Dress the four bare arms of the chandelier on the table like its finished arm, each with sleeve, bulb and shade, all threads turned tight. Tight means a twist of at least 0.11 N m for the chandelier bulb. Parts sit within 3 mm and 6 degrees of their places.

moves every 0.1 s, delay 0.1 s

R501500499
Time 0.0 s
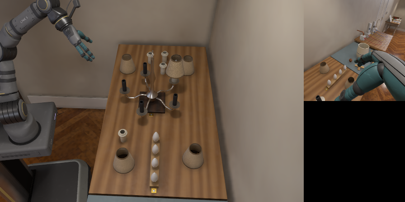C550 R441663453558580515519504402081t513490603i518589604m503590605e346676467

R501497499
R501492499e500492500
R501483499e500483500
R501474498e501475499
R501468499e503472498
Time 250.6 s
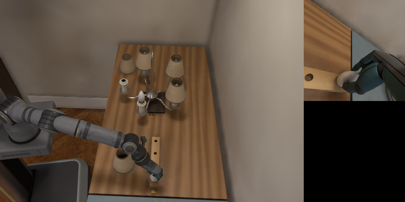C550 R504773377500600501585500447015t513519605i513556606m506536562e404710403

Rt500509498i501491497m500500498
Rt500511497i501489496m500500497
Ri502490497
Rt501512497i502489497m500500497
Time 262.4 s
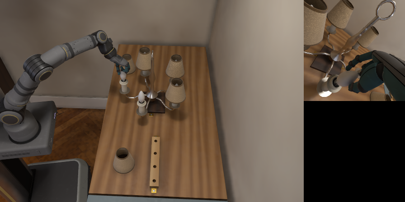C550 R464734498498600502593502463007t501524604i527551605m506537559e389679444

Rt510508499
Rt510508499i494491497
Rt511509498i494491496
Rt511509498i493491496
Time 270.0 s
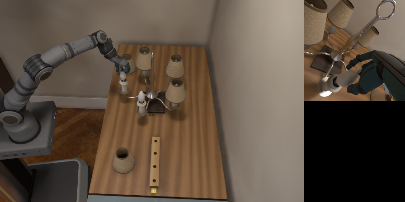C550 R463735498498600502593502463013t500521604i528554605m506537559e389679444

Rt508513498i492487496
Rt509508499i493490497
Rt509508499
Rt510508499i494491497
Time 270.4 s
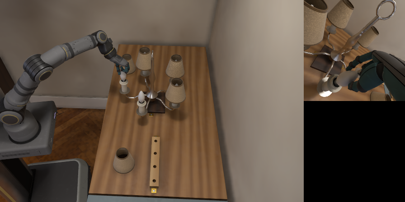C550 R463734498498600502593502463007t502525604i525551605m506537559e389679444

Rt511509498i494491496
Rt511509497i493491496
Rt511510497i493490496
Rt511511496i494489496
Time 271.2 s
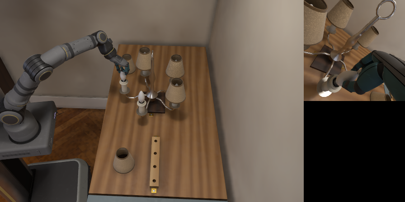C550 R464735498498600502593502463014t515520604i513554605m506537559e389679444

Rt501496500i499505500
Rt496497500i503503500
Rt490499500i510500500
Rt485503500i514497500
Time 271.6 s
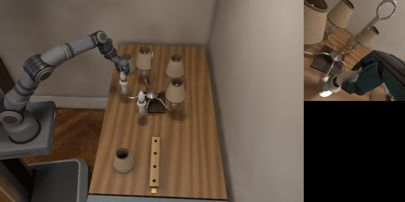C550 R463735498498600502593502463020t514516604i514559605m506537559e389679444

Rt486506500i513495500
Rt493508499i506493499
Rt502511499i499489498
Rt508513499i494487497
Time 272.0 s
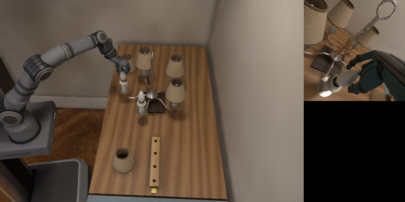C550 R463735498498600502593502463013t500520604i527555605m506537559e389679444

Rt511509499i494489497
R500500499i494491497
Ri494491497
Rt510508498i493491496
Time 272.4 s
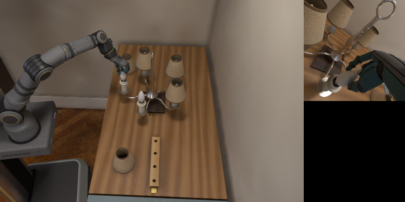C550 R463735498498600502593502463007t503524604i525551605m506537559e389679444

Rt510509498i493491496
Rt511510497i493491496
Rt511511497i494490496
Rt510512496i495489496
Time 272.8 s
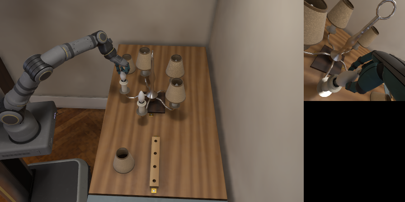C550 R463735498498600502593502463012t508521604i519554605m506537559e389679444

Rt509513497
Rt504500500i497500500
Rt502497499i498503500
Rt502496499i499505500
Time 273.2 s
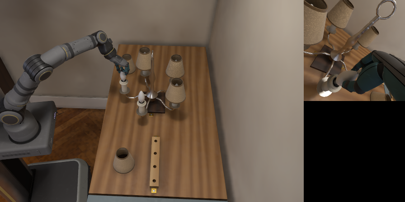C550 R463735498498600502593502463015t515519605i513556605m506537559e389679444

Rt499497500i501504500
Rt493498500i507502500
Rt486502500i512498500
Rt484505500i514495500
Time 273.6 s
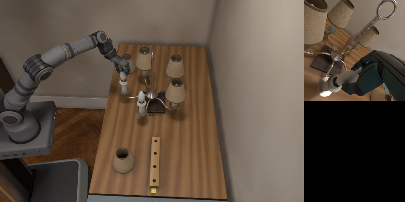C550 R463735498498600502593502463020t514516604i514560605m506537559e389679444

Rt490507500i510493500
Rt499510500i502491499
Rt506513499i495487497
Rt509513498i493487496
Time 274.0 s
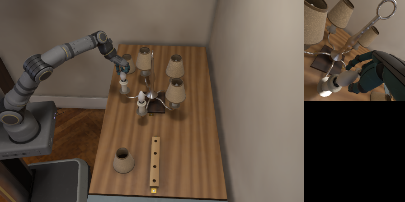C550 R463735498498600502593502463011t500522604i528553605m506537559e389679444

Rt510508499i494490497
Ri494491497
Rt510508499i493491497
Rt510508498i493491496
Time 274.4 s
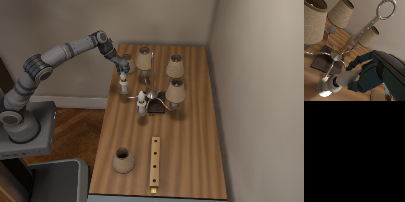C550 R463735498498600502593502463008t503524604i525551605m506537559e389679444

Rt511509497i493491496
Rt512510497i494490496
Ri495489496
Rt509513496i496488496
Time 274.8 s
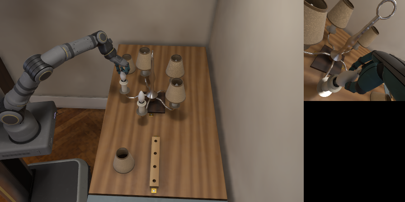C550 R463735498498600502593502463013t510520605i517554605m506537559e389679444

hold
Rt504499499i498502500
Rt502496499i499505500
hold
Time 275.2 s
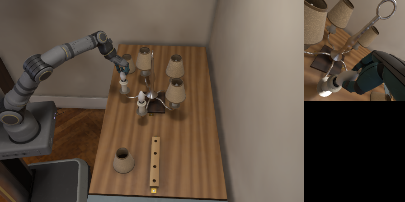C550 R463735498498600502593502463014t515520604i513555605m506537559e389679444

Rt495497500i504503500
R501500499t489500500i511500500
Rt484504500i514496500
Rt487507500i512494500
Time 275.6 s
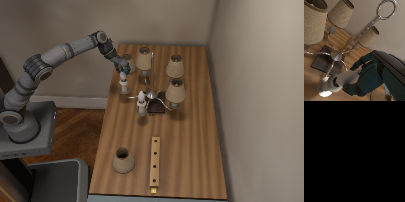C550 R463735498498600502593502463020t509516604i519559605m506537559e389679444

R500500499t495508500i505492499
Rt503511500i497489498
Rt508513499i493487497
Rt510509499
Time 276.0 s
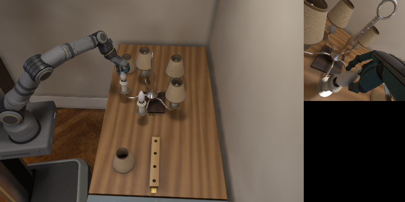C550 R463735498498600502593502463007t501524604i526551605m506537559e389679444

Rt510508499
Rt510508499i494491497
Rt510508498i493491496
Rt511509498i493491496
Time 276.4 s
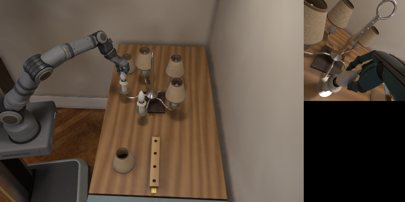C550 R463735498498600502593502463008t503524604i525551605m506537559e389679444

Rt512510497i494490496
Ri495489496
Rt510512496i496489496
Rt508513496i497488496
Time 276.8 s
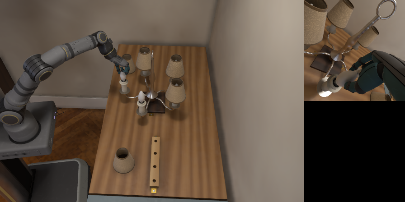C550 R464735498498600502593502463013t511520605i517554605m506537559e389679444

Rt504500500i497501500
Rt503497500i498504500
Rt502496500i499505500
Rt498497500i502504500
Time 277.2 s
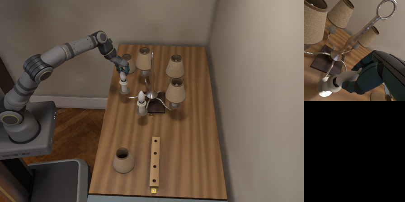C550 R463735498498600502593502463016t514518605i513556605m506537559e389679444

Rt491499500i508501500
Rt485503500i513497500
Rt485506500i514494500
Rt492507499i508493499
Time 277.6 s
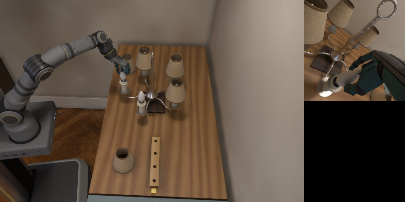C550 R463735498498600502593502463018t505517605i522558605m506537559e389679444

Rt501510499i500490498
Rt507513498i494487497
Rt508513499i493488497
Rt509508499i494491497
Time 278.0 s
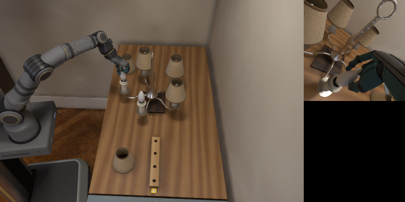C550 R463735498498600502593502463007t501525604i526550605m506537559e389679444

Rt510508499i494491497
Rt511508498i494491496
Rt511509498i494491496
Rt511510497i493491496
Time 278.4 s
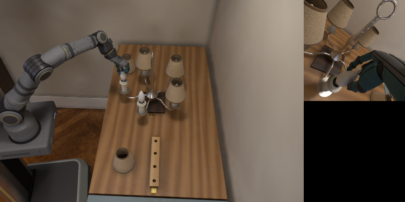C550 R464735498498600502593502463009t504523604i523552605m506537559e389679444

Rt511511497i493490496
Rt511512496i494489496
hold
Rt507513496i499488497
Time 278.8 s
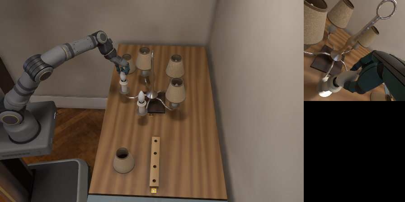C550 R463735498498600502593502463013t512520605i514554605m506537559e389679444

Rt503498499i499503500
Rt502496500i499505500
Rt499496500i500505500
Rt494498500i506503500
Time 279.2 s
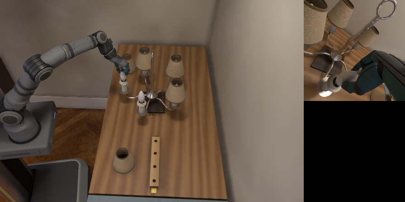C550 R463735498498600502593502463018t516517604i512557605m506537559e389679444

R500500499t487501500i511499500
Rt485505500i515495500
Rt489506500i511494500
Rt497509500i503492499
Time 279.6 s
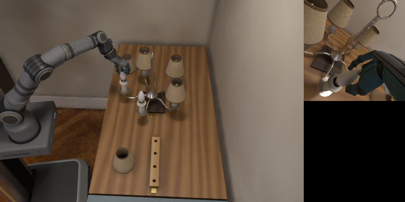C550 R463735498498600502593502463018t505517604i523558605m506537559e389679444

Rt505512499i496488498
Rt508513498i493487496
Rt510508499i494490497
Ri494491497
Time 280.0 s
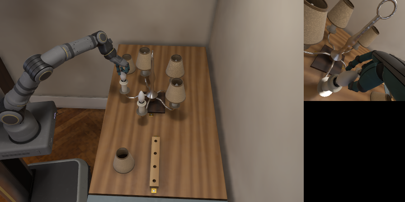C550 R463735498498600502593502463007t502525604i526551605m506537559e389679444

Rt510508499i494491497
Rt510508498i493491496
Rt511509497i493491496
Rt511510497i493490496
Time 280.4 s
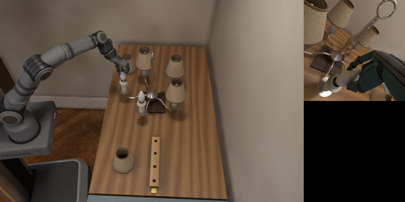C550 R463735498498600502593502463010t505522605i522553605m506537559e389679444

Rt510511496i494489496
Rt509512496
Rt508513496
Rt504500500i498501500
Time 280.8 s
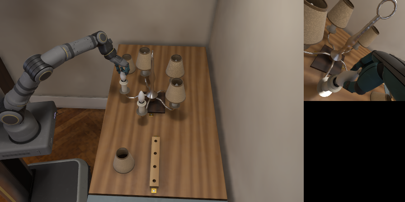C550 R463735498498600502593502463014t512520604i515554605m506537559e389679444

Rt502496500i498505500
Rt501496500
Rt497497500i503503500
R501500499t490500500i510500500
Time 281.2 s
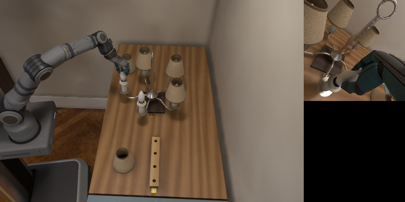C550 R463735498498600502593502463019t515517604i512559605m506537559e389679444

Rt485503500i514497500
Rt485506500i513495500
R500500499t493508500i506493500
Rt502511499i499490498
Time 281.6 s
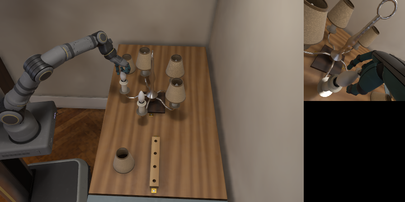C550 R464735498498600502593502463015t500519604i527556605m506537559e389679444

Rt508513499i493487497
Rt511509499i494489497
Ri494490497
Ri494491497
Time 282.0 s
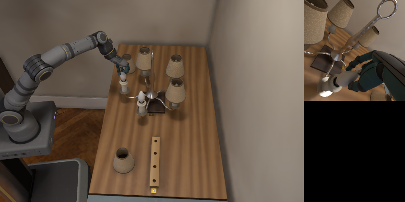C550 R463735498498600502593502463007t502525604i525551605m506537559e389679444

Rt510508498i493491496
Rt510509497i493491496
Rt511510497i494490496
Rt511511497i495489496
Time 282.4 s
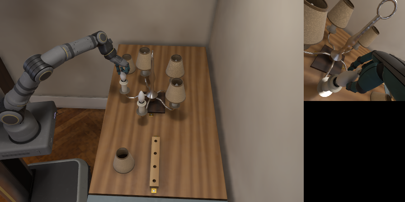C550 R464735498498600502593502463011t506521604i520553605m506537559e389679444

Ri495489496
Rt509513496
Rt505500499i497501500
Rt503498499i498503500
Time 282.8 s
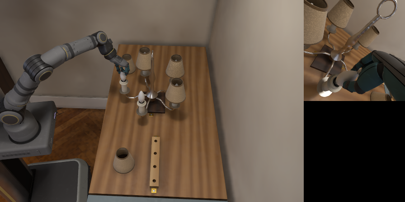C550 R463735498498600502593502463014t513520605i514554605m506537559e389679444

Rt502496500i499505500
Rt499497500i501504500
Rt492498500i507502500
Rt486502500i512498500
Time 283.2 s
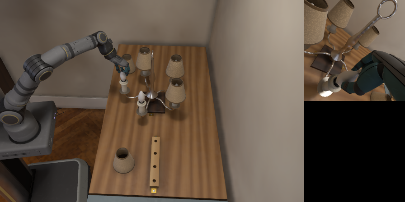C550 R463735498498600502593502463019t516517604i512559605m506537559e389679444

Rt484505500i514495500
Rt490507500i509493500
Rt499510500i502491499
Rt506513499i495488497
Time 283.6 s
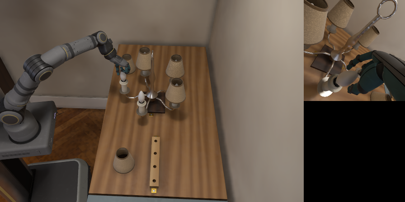C550 R463735498498600502593502463013t499521604i527554605m506537559e389679444

Rt509513498i493487496
R500500499t510508499i494490497
hold
Rt510507499i494491497
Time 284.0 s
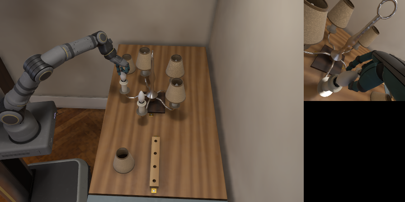C550 R463735498498600502593502463007t502525604i525551605m506537559e389679444

Rt511508498i494491496
Rt511509497i493490496
Rt511510497i493490496
Rt511511496i494489496
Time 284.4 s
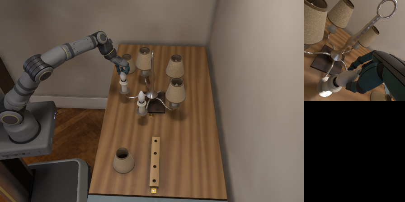C550 R463735498498600502593502463012t507521605i520553605m506537559e389679444

hold
Rt507513496
Rt503499500i498502500
Rt502496500i498505500
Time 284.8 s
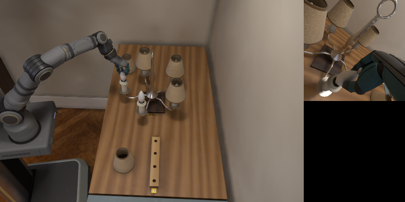C550 R463735497498600502593502463014t514520604i514554605m506537559e389679444

Rt501496500i499505500
Rt495497500i504503500
Rt489500500i511500500
Rt485504500i515496500
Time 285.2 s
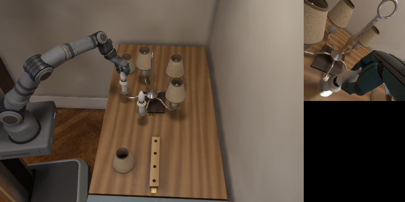C550 R463735498498600502593502463020t513516604i514559605m506537559e389679444

Rt488507500i512494500
Rt495509499i505492499
Rt503512499i497489498
Rt508513499i493487497
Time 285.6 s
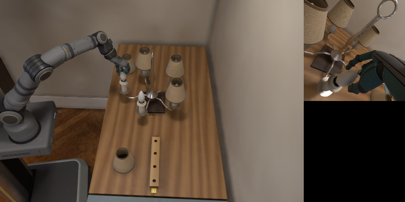C550 R463735498498600502593502463010t500523604i528553605m506537559e389679444

Rt510508499
Ri494491497
Rt510507499
Rt510508498i493491496
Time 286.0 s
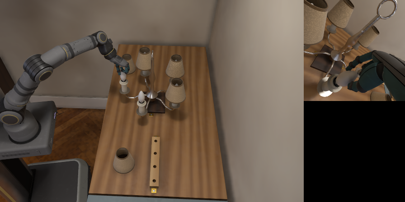C550 R463735498498600502593502463008t503524604i525551605m506537559e389679444

Rt511509498i493491496
Rt511510497i493490496
Rt511511497i494490496
Ri495489496
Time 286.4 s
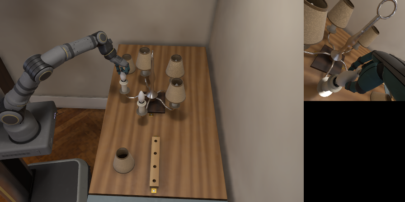C550 R463735498498600502593502463012t509521605i519554605m506537559e389679444

Rt508513496
Rt504500499i497501500
Rt502497499i498504500
Rt502496500i499505500
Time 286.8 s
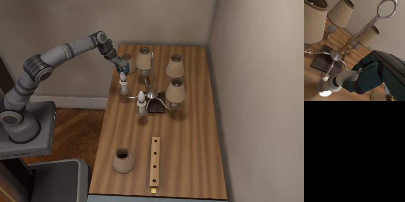C550 R463735498498600502593502463015t515519604i513556605m506537559e389679444

Rt498497500i502504500
R501500499t491499500i508501500
Rt485502500i513497500
Rt485505500i514494500
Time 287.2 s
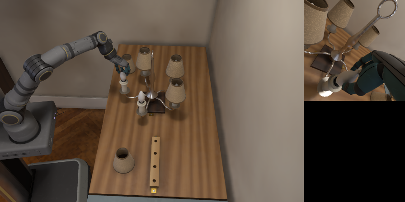C550 R463735498498600502593502463020t511516604i517559605m506537559e389679444

R500500499t491507500i508493500
Rt500510500i500490499
Rt507513499i494487497
Rt509513498i493487496
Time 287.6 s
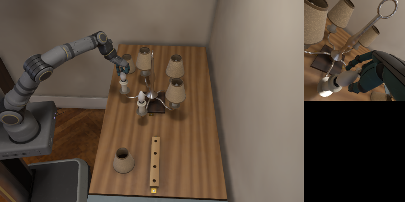C550 R463736498498600502593502463008t500524604i527551605m506537559e389679444

Rt510508499i494490497
hold
Rt510507498i493491496
Rt511508498i493491496
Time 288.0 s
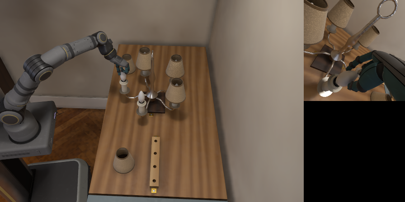C550 R463735498498600502593502463008t503524605i525551606m506537559e389679444

Rt512509497i493491495
Rt511511497i493490496
Rt510512496
Rt509513496
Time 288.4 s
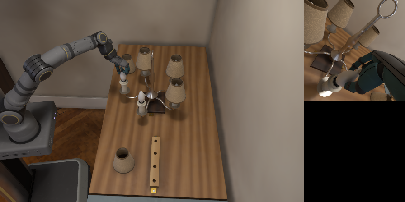C550 R463736498498600502593502463013t510520605i517554605m506537559e389679444

Ri499488497
Rt503498500i498502500
Rt502496500i498505500
Rt500496500i500505500
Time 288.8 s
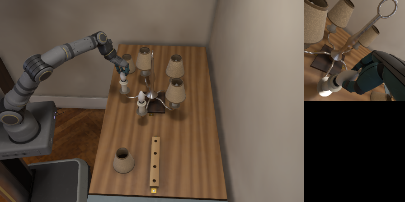C550 R463736498498600502593502463016t515519604i513556605m506537559e389679444

Rt494498500i506503500
Rt488501500i512499500
Rt484505500i514495500
Rt488507500i510493500
